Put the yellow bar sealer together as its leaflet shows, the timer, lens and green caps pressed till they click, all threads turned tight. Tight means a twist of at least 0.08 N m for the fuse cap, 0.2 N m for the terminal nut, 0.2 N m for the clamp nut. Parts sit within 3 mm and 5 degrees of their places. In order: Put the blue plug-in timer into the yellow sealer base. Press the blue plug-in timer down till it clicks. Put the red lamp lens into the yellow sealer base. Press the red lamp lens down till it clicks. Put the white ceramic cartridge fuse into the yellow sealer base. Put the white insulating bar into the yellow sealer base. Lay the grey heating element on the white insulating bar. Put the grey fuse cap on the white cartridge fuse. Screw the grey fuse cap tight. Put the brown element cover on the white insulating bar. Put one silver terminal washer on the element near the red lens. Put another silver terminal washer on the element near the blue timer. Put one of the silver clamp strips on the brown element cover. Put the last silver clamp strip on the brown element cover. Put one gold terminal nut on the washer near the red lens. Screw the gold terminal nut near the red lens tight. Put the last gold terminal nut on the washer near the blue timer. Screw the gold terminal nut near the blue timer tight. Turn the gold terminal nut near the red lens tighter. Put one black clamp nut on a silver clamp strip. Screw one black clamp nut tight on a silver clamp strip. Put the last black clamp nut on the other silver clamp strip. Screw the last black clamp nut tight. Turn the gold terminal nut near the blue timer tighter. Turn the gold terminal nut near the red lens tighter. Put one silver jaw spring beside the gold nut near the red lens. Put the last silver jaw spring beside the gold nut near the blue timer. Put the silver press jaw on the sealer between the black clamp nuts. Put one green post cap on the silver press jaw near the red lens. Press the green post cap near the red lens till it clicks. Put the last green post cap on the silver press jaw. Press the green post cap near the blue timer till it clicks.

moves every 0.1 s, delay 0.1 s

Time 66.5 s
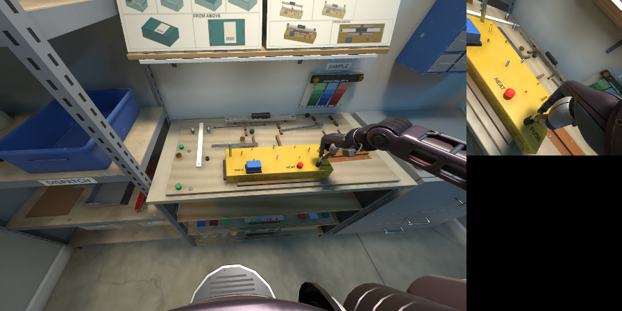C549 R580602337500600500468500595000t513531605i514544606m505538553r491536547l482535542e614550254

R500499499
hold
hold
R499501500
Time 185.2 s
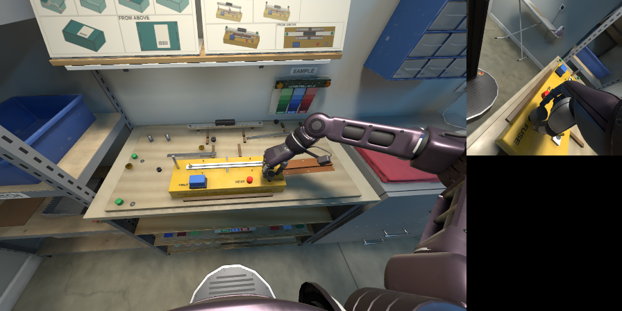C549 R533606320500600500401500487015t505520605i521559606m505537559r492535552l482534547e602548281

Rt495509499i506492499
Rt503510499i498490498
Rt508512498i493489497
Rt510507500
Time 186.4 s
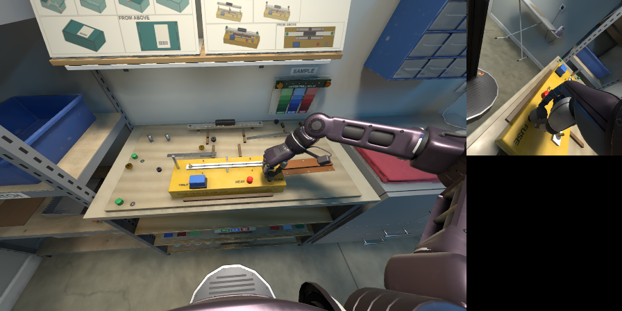C549 R533606320500600500401500487011t512523605i515555606m505537559r492535552l482534547e602548281

Rt503500500i497500500
Rt502498500i498503500
Rt501496500i499504500
R499500499t498497499i502503499
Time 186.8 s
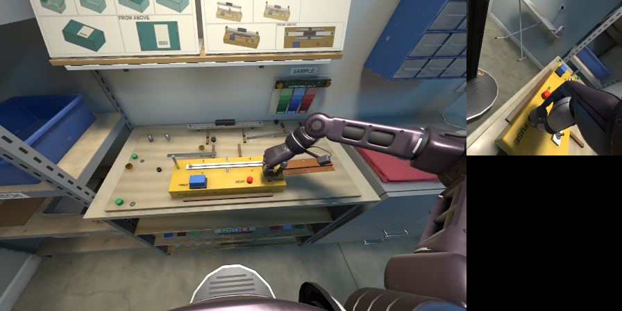C549 R533606320500600500401500487014t515521605i512558606m505537559r492535552l482534547e602548281

Rt492499499i508501499
Rt486503500i513497500
Rt485506500i513494500
Rt491508500i508493500
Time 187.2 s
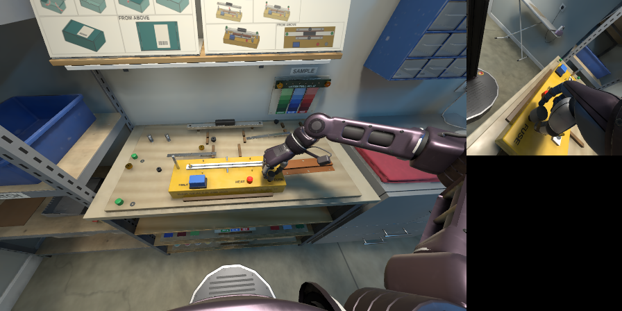C549 R533606320500600500401500487013t502522605i524557606m505537559r492535552l482534547e602548281

Rt500510499i500491499
Rt507511499i495489498
Rt509511499i494489498
Rt509506500i495493498
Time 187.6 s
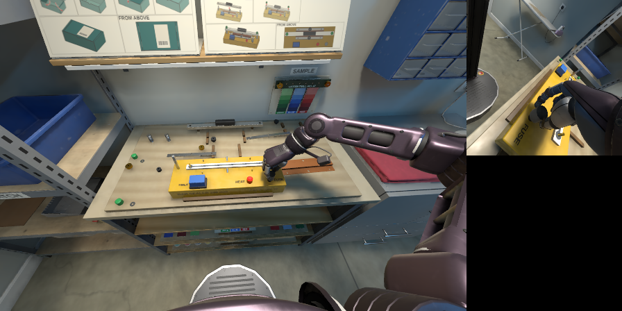C549 R533606320500600500401500487003t501529605i525550606m505537559r492535552l482534547e601548281

Rt509506499
Rt510506498i494494497
Rt510507498i494493497
Rt510508498i493493497
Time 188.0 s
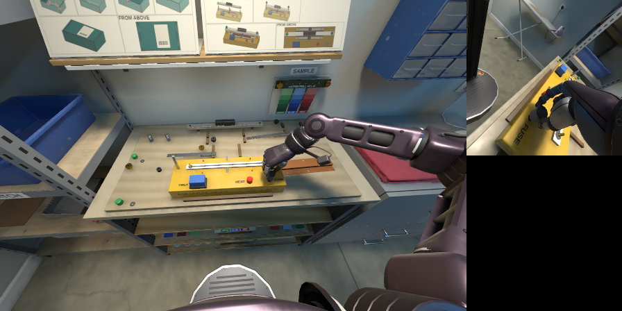C549 R533606320500600500401500487007t505526605i522553606m505537559r492535552l482534547e602548281

Rt510509497i494492497
Rt510510497i495491497
Ri496490497
hold
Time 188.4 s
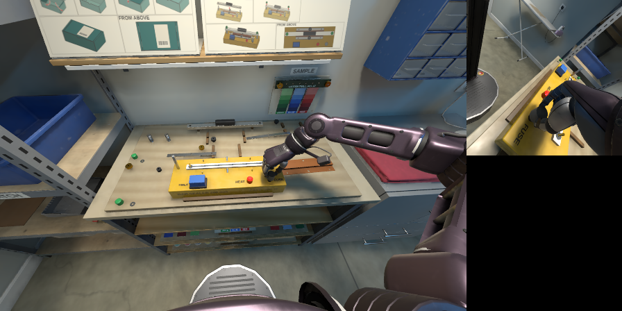C549 R533606320500600500401500487010t512524605i515555606m505537559r492535552l482534547e602548281

Rt503499500i498502500
Rt502496499i499505500
Rt500496499i500505500
Rt494497500i505503500
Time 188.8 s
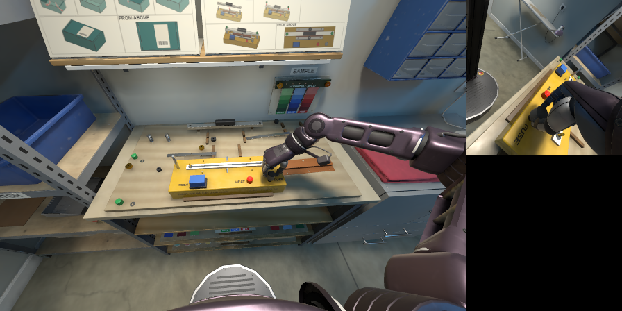C549 R533606320500600500401500487015t515521605i512559606m505537559r492535552l482534547e602548281

Rt488501500i511499500
Rt485505500i514495500
Rt489508500i511493500
Rt496509500i504492499
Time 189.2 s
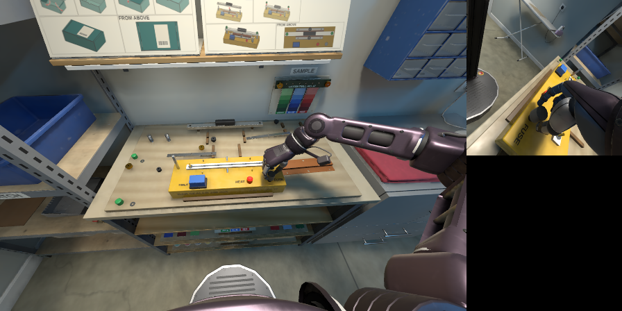C549 R533606320500600500401500487011t500523605i526556606m505537559r492535552l482534547e602548281

Rt504511499i497490498
Rt508511498i493488497
Rt509507499i494492498
Rt509506500
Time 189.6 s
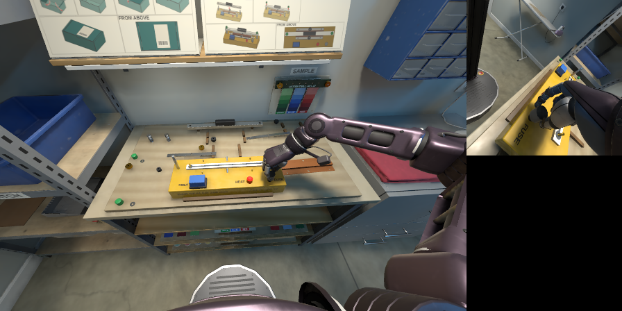C549 R533606320500600500401500487003t501529604i525551606m505537559r492535552l482534547e602548281

Rt510506499i495493497
Rt510507498i495493497
Rt511507498i494493497
Rt511508497i494492497
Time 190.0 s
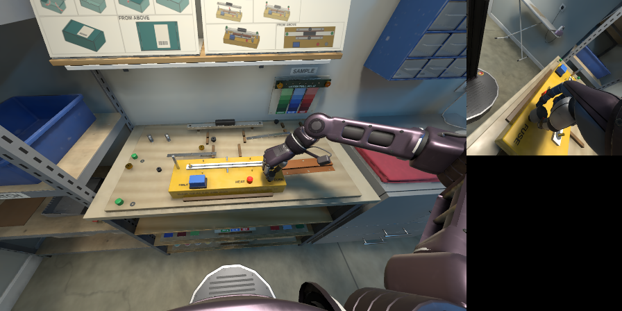C549 R533606320500600500401500487007t505526605i521553606m505537559r492535552l482534547e602548281

Rt510509497i494491497
Rt509510497i495490497
Rt508511497
Rt504500500i497501500
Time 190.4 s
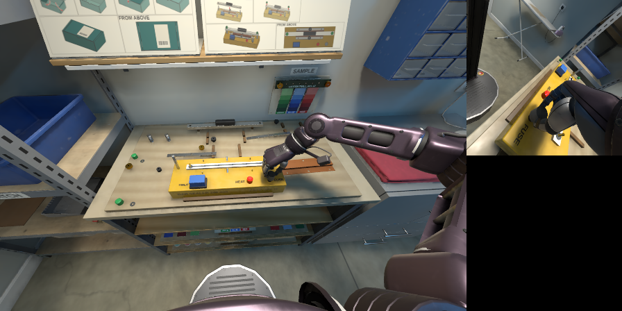C549 R533606320500600500401500487011t513523605i513555606m505537559r492535552l482534547e602549281

Rt502497500i498504500
Rt501496500i499505500
Rt497497500i503503500
Rt490500500i509500500
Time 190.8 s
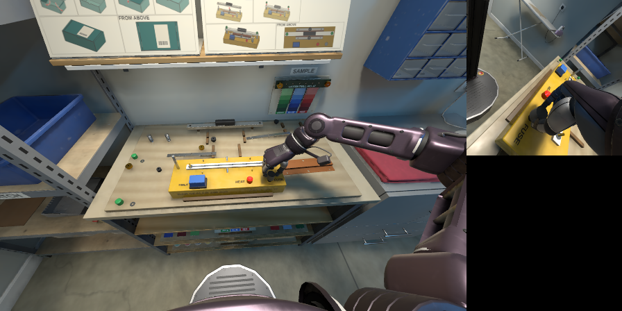C549 R533606320500600500401500487016t514520605i512560606m505537559r492535552l482534547e602548281

Rt486504500i514496500
Rt486507500i513494500
Rt493508499i507493499
Rt501510499i499491499
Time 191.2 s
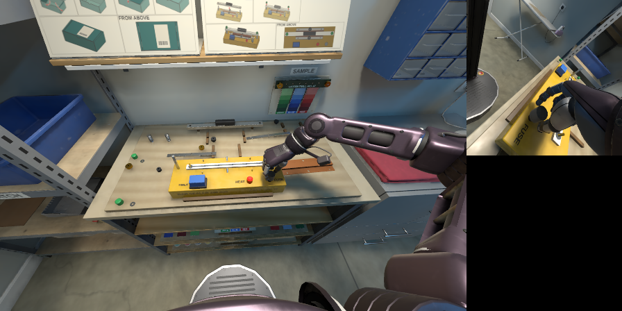C549 R533606320500600500401500487009t499525605i527554606m505537559r492535552l482534547e602548281

Rt508512499i494489498
Rt510507500i494491498
hold
R499500499t509506499i495492497
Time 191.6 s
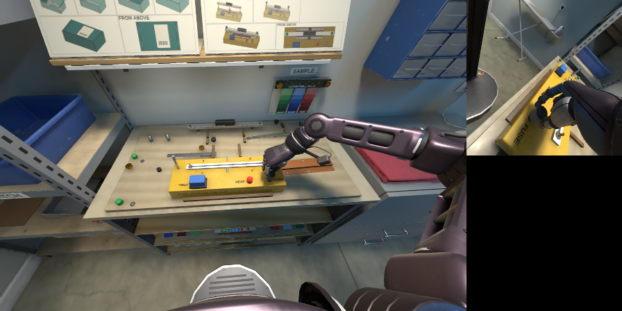C549 R533606320500600500401500487004t502528605i525551606m505537559r492535552l482534547e602548281

Rt509507498i494493497
Rt510507498
Rt511508497i494492497
Rt511509497i494491497
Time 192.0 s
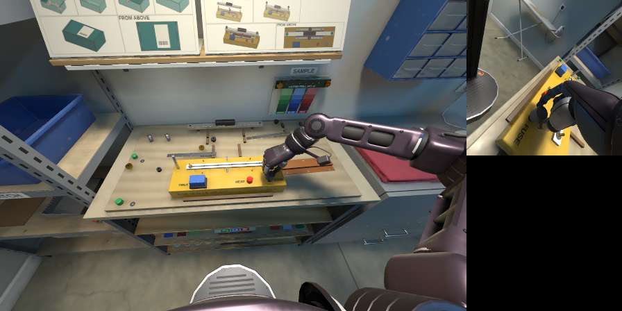C549 R533606320500600500401500487008t505525605i520554606m505537559r492535552l482534547e602548281

Rt511510497i494491497
hold
Rt505501500i497500500
Rt503499500i498502500
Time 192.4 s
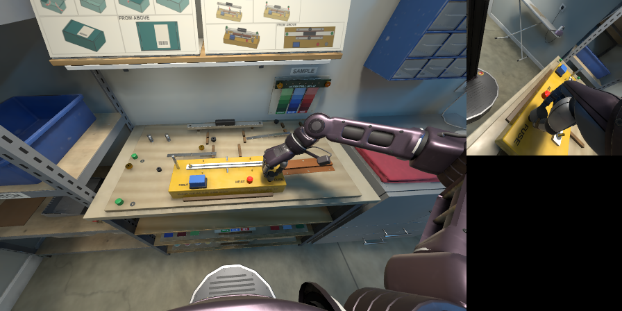C549 R533606320500600500401500487012t513523605i513556606m505537559r492535552l482534547e602549281

Rt502496500i498504500
Rt499497499i500503499
Rt493498499i506502499
Rt487502500i512498500
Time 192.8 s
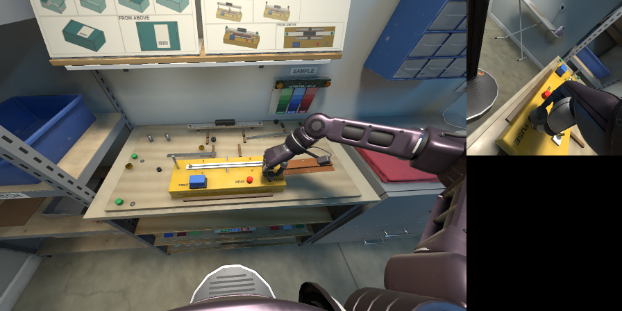C549 R533606320500600500401500487017t513520605i513559605m505537559r492535552l482534547e602548281

Rt485506500i514494500
Rt490508500i510493500
Rt498510499i502492499
Rt506511499i496490498
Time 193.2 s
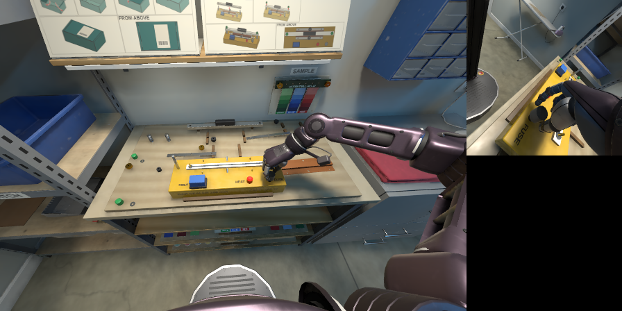C549 R533606320500600500401500487006t499527605i527553605m505537559r492535552l482534547e602548281

Rt509511499i494489498
Rt509507500i495492498
Ri495492498
Rt509507499i494493497
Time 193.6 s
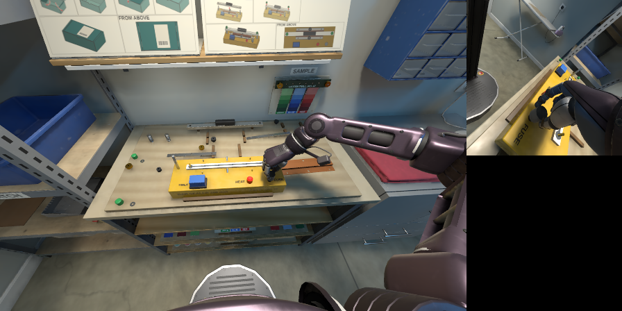C549 R533606320500600500401500487004t502528605i524551606m505537559r492535552l482534547e602548281

Rt510507498i494493497
Rt511507498i494492497
Rt511508497i494492497
Rt511510497i494491497
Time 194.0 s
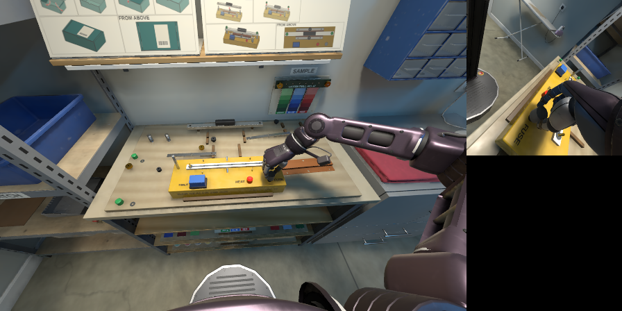C549 R533606320500600500401500487009t506524605i519554606m505537559r492535552l482534547e602548281

Rt510511497
hold
Rt504500500i498501500
Rt503497499i498504500
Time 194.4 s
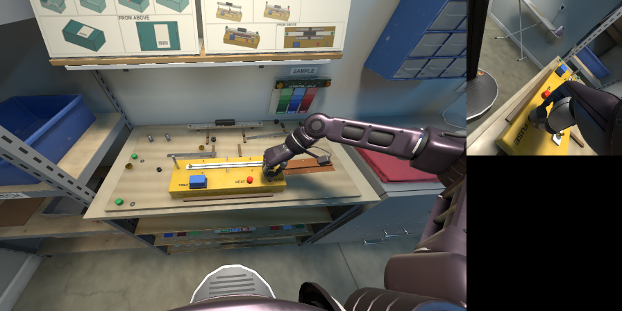C549 R533606320500600500401500487012t513523605i513556606m505537559r492535552l482534547e602548281

Rt501496499
Rt496498499i504502499
Rt489501500i510499500
Rt485505500i514496500
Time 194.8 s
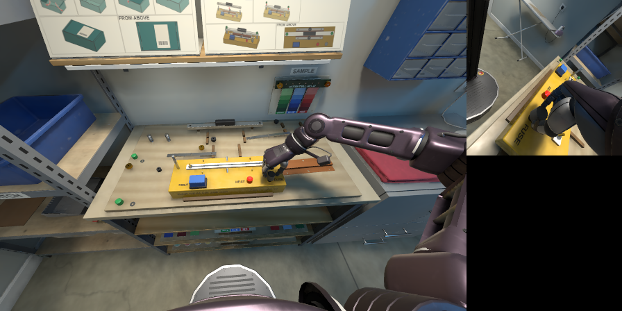C549 R533606320500600500401500487016t510520604i516559606m505537559r492535552l482534547e602548281

Rt487507500i512494500
Rt495508500i505492499
Rt503510500i498490499
Rt508511499i494489498
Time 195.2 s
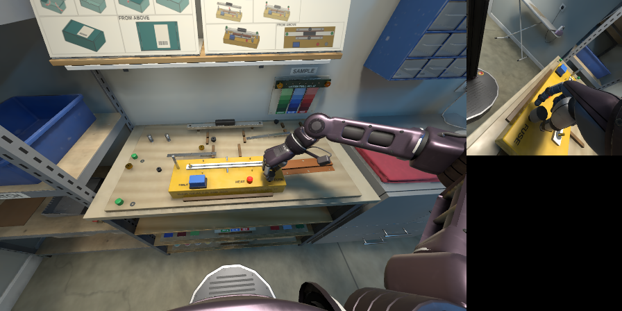C549 R533606320500600500401500487004t499528605i526551605m505537559r492535552l482534547e602548281

Rt510507499
hold
Rt510506499i495493497
R499500499t509507499i494493497
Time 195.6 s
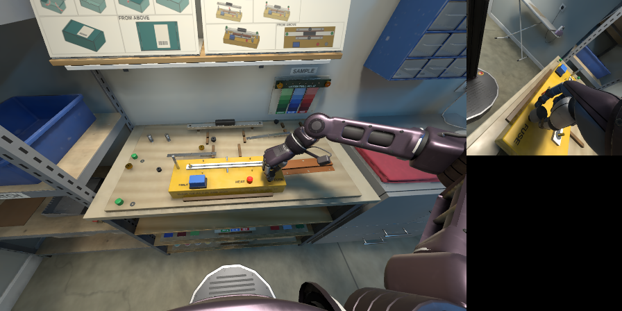C549 R533606320500600500401500487005t503527605i524551606m505537559r492535552l482534547e602548281

Rt510507498i493493497
Rt510508497i493492497
Rt510509497i494491497
Rt509510497i495490497
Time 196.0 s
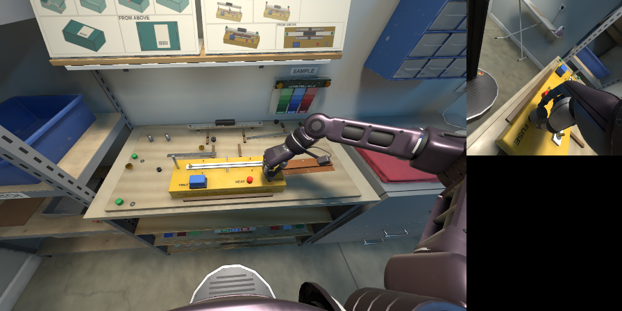C549 R533606320500600500401500487010t509524605i516555606m505537559r492535552l482534547e602549281

Rt508511497
Rt504500500i498501500
Rt502497500i499503500
R499499499500500500500t501496500i499505500
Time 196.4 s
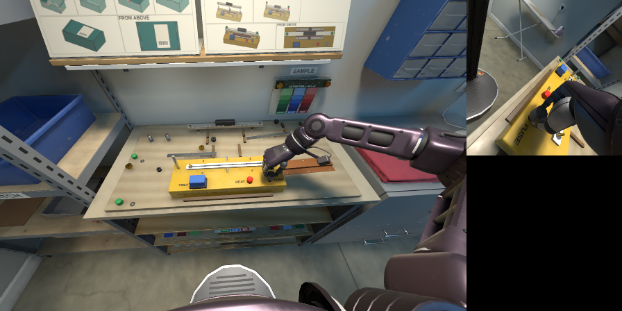C549 R533606320500600500401500487012t514522605i512557606m505537559r492535552l482534547e602549281

Rt498497500i502504500
R499500499t492499500i508501500
Rt486503500i513497500
Rt485506499i514494499
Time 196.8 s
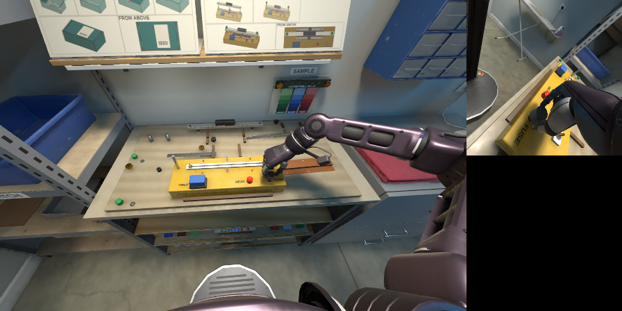C549 R533606320500600500401500487016t508520605i519559606m505537559r492535552l482534547e602549281

Rt491508499i508493499
Rt500509499i501491499
Rt507511499i495489498
Rt508511499i493489498
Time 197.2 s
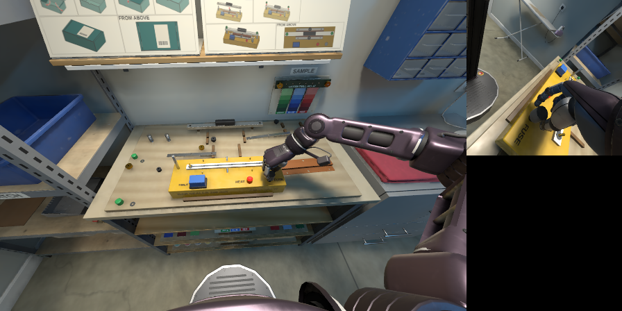C549 R533606320500600500401500487003t500528604i526550605m505537559r492535552l482534547e602549281

Rt509507500i495493498
Ri495493498
Rt510506499i495493497
Rt510507498i494493497
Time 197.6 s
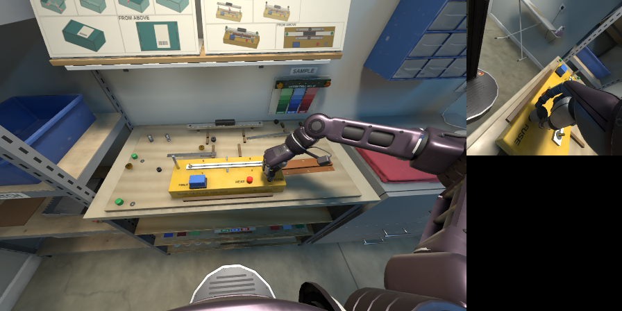C549 R533606320500600500401500487005t503527605i523551606m505537559r492535552l482534547e602549281

Rt511508497i494493497
Rt511509497i494492497
Rt510510497i494491497
Rt509511497
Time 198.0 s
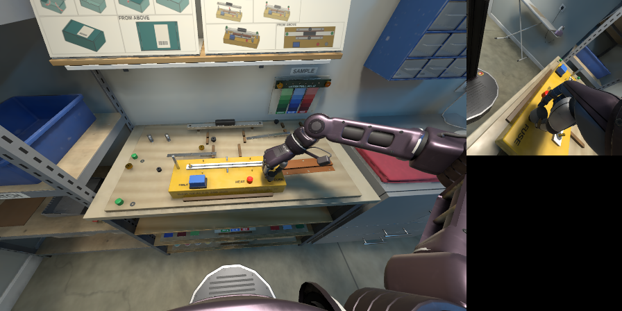C549 R533606320500600500401500487010t510524605i516555606m505537559r492535552l482534547e602549281

Ri498490497
Rt502499500i498502500
Rt502496499i499505500
Rt500496500i500505500
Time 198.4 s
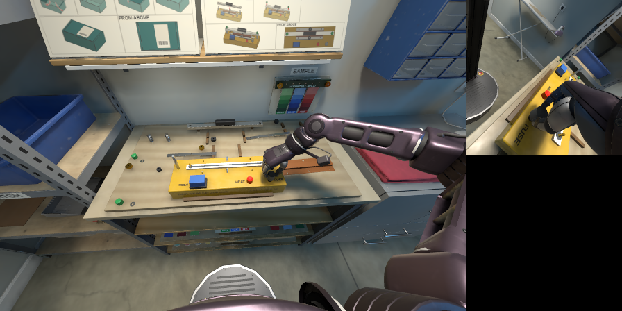C549 R533606320500600500401500487013t514522605i512557606m505537559r492535552l482534547e602549281

Rt494498500i505503500
Rt488501500i511499500
Rt485505500i514495500
Rt489507500i511493500
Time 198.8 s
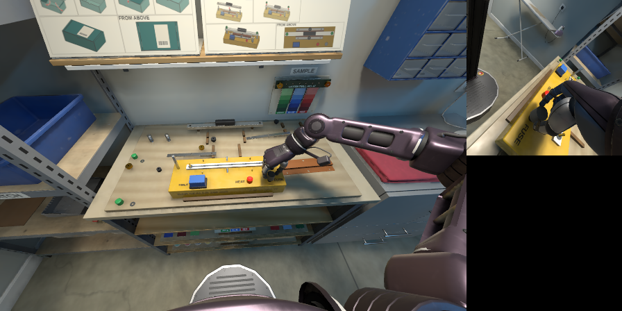C549 R533606320500600500401500487014t504521605i522558606m505537559r492535552l482534547e602549281

Rt496509499i503492499
Rt504511499i497490498
Rt508512498i493489497
Rt510507500i495492498
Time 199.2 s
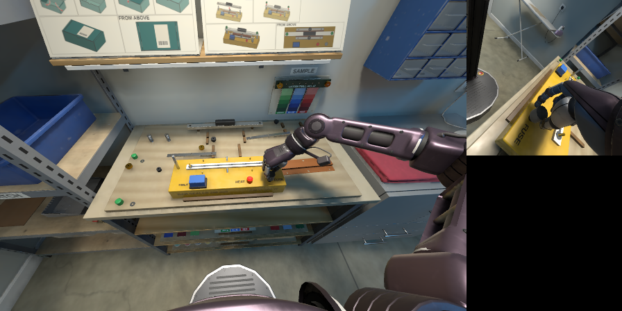C549 R533606320500600500401500487003t501529605i525551605m505537559r492535552l482534547e602549281

hold
Rt510506499i496493498
Rt510507498i494493497
Rt510507498i493493497
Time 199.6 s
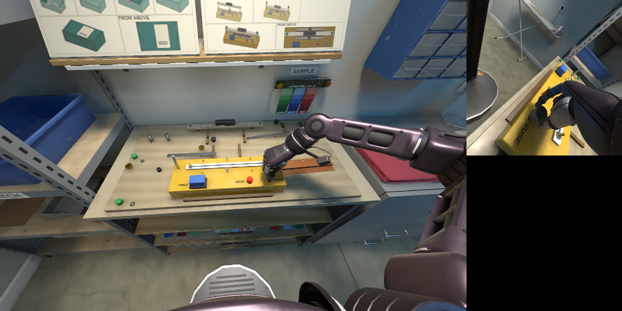C549 R533606320500600500401500487006t504527605i523552606m505537559r492535552l482534547e602549281

Rt511508497i493492497
Rt510509497i494491497
Rt510511497
hold
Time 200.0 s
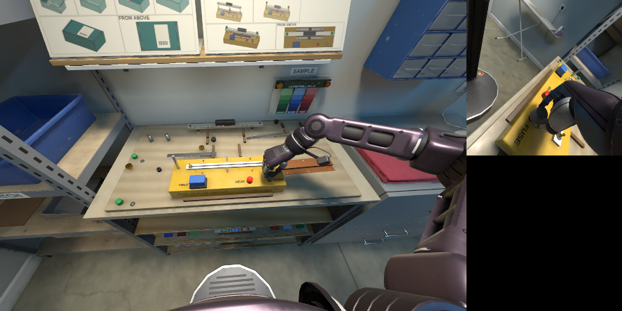C549 R533606320500600500401500487011t511523605i515555606m505537559r492535552l482534547e602549281

Rt505500500i498501500
Rt503497499i498504500
Rt502496499i498505500
Rt497497500i502503500
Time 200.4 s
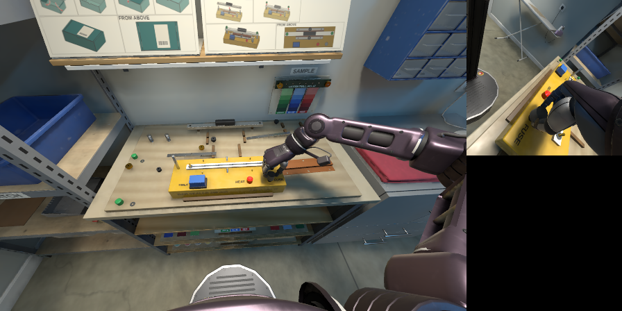C549 R533606320500600500401500487015t515521605i512558606m505537559r492535552l482534547e602549281

Rt490500500i509500500
Rt486504500i514496500
Rt486507500i513494500
Rt493508500i507493499
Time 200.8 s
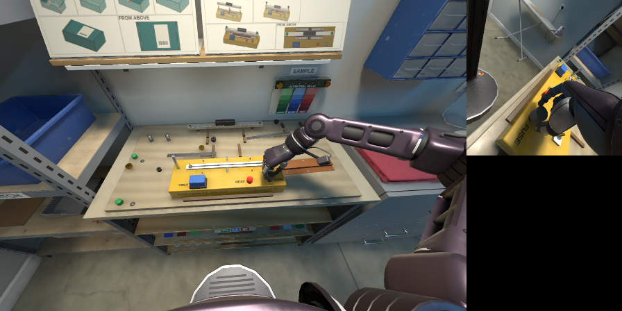C549 R533606320500600500401500487013t502522605i525557606m505537559r492535552l482534547e602549281

Rt501510499i499491498
Rt507512499i494489498
Rt510508499i494491498
hold
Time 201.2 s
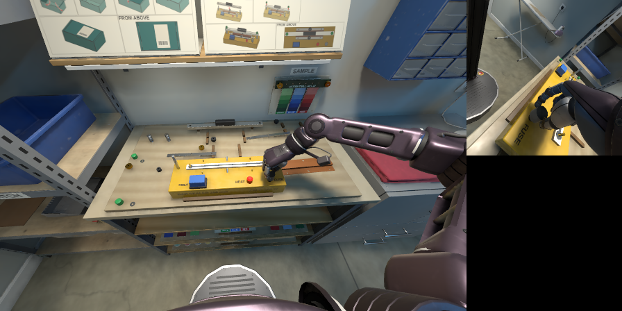C549 R533606320500600500401500487004t501528605i525551606m505537559r492535552l482534547e602549281

Rt509506499i495493497
Rt510507498i495493497
Rt510507498i494493497
Rt511508497i494492497
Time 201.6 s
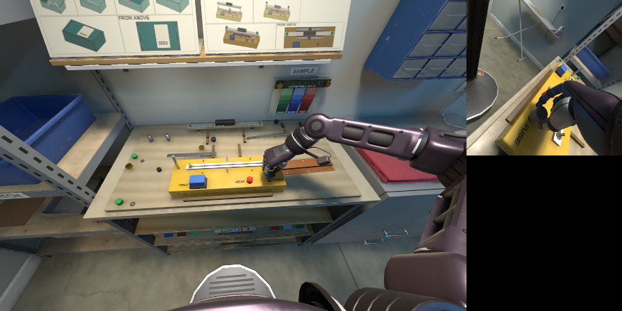C549 R533606320500600500401500487007t504526605i522553606m505537559r492535552l482534547e602549281

Rt511509497i494492497
Rt510510497i494491497
Rt509511497
Rt505501500i497500500
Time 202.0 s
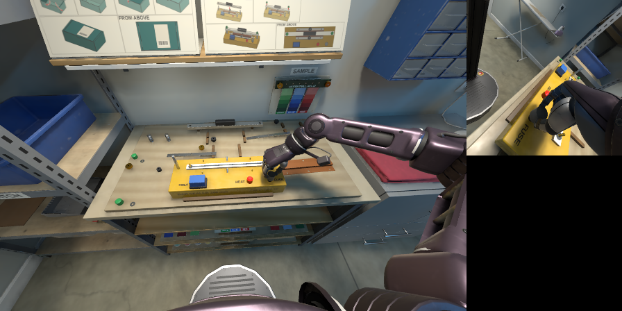C549 R533606320500600500401500487011t512523605i514555606m505537559r492535552l482534547e602549281

Rt503499500i499502500
Rt502496500i499504500
Rt499497500i501503500
Rt493499500i506502500
